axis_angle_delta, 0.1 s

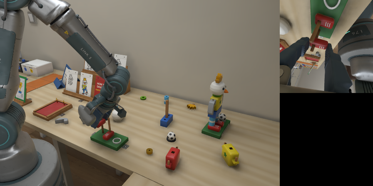R 324 62 845, -34 42 -84, -79 -61 1, 49. Camera 258 -709 1329, 29 86 -43, 94 -33 -3

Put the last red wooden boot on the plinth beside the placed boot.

position: 0.0 -0.1 -2.8; rotation: -0.68 -0.73 0.00 0.7; gripper: 4.0
